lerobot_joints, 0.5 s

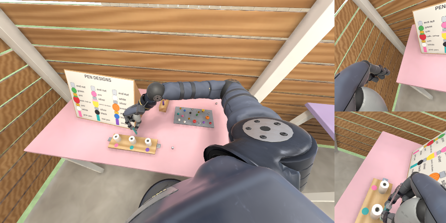R joints 58 50 -69 122 70 -56 33, 427 -59 157, -23 25 -94, 75 66 0, 0, tips 15 35 124, 16 56 126, 6 45 63, -10 43 56, -22 42 51. L joints 102 76 -60 116 87 -98 38, 445 354 442, 0 0 -100, -100 0 0, 96, tips 15 12 123, 21 -106 124, 4 -106 125, -13 -107 122, -28 -104 102. Torso joints 720. Base. Head -34 52. Camera 113 -42 624, 51 -35 -79, -56 -83 0
{"right_j1.pos": 58.1, "right_j2.pos": 49.9, "right_j3.pos": -69.1, "right_j4.pos": 122.3, "right_j5.pos": 69.5, "right_j6.pos": -55.8, "right_j7.pos": 32.9, "right_grip.pos": 0, "right_thumb_x.pos": 15.0, "right_thumb_y.pos": 35.3, "right_thumb_z.pos": 123.8, "right_index_x.pos": 16.2, "right_index_y.pos": 55.9, "right_index_z.pos": 125.7, "right_middle_x.pos": 6.3, "right_middle_y.pos": 45.3, "right_middle_z.pos": 63.0, "right_ring_x.pos": -10.1, "right_ring_y.pos": 43.3, "right_ring_z.pos": 55.7, "right_little_x.pos": -21.7, "right_little_y.pos": 41.6, "right_little_z.pos": 51.0, "left_j1.pos": 102.5, "left_j2.pos": 76.1, "left_j3.pos": -60.1, "left_j4.pos": 115.6, "left_j5.pos": 87.4, "left_j6.pos": -97.9, "left_j7.pos": 37.9, "left_grip.pos": 100, "left_thumb_x.pos": 15.1, "left_thumb_y.pos": 12.0, "left_thumb_z.pos": 123.1, "left_index_x.pos": 21.1, "left_index_y.pos": -105.7, "left_index_z.pos": 124.2, "left_middle_x.pos": 4.0, "left_middle_y.pos": -106.2, "left_middle_z.pos": 125.3, "left_ring_x.pos": -12.5, "left_ring_y.pos": -106.9, "left_ring_z.pos": 121.5, "left_little_x.pos": -28.1, "left_little_y.pos": -104.4, "left_little_z.pos": 102.2, "t1.pos": 719.6, "forward.pos": 0.0, "left.pos": 0.0, "turn_left.pos": 0.0, "pan.pos": -34.1, "tilt.pos": 51.8}

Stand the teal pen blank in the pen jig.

{"right_j1.pos": 57.8, "right_j2.pos": 43.4, "right_j3.pos": -70.7, "right_j4.pos": 117.1, "right_j5.pos": 67.9, "right_j6.pos": -55.5, "right_j7.pos": 31.0, "right_grip.pos": 0, "right_thumb_x.pos": 16.8, "right_thumb_y.pos": 49.3, "right_thumb_z.pos": 119.1, "right_index_x.pos": 18.5, "right_index_y.pos": 41.6, "right_index_z.pos": 120.4, "right_middle_x.pos": 6.3, "right_middle_y.pos": 45.3, "right_middle_z.pos": 63.0, "right_ring_x.pos": -10.2, "right_ring_y.pos": 43.7, "right_ring_z.pos": 55.4, "right_little_x.pos": -21.3, "right_little_y.pos": 41.6, "right_little_z.pos": 51.0, "left_j1.pos": 102.4, "left_j2.pos": 76.1, "left_j3.pos": -60.1, "left_j4.pos": 115.6, "left_j5.pos": 87.5, "left_j6.pos": -97.9, "left_j7.pos": 37.8, "left_grip.pos": 100, "left_thumb_x.pos": 15.1, "left_thumb_y.pos": 12.0, "left_thumb_z.pos": 123.1, "left_index_x.pos": 21.1, "left_index_y.pos": -105.7, "left_index_z.pos": 124.2, "left_middle_x.pos": 4.0, "left_middle_y.pos": -106.2, "left_middle_z.pos": 125.3, "left_ring_x.pos": -12.5, "left_ring_y.pos": -106.9, "left_ring_z.pos": 121.5, "left_little_x.pos": -28.1, "left_little_y.pos": -104.4, "left_little_z.pos": 102.2, "t1.pos": 719.7, "forward.pos": 0.0, "left.pos": 0.0, "turn_left.pos": 0.0, "pan.pos": -34.1, "tilt.pos": 51.8}
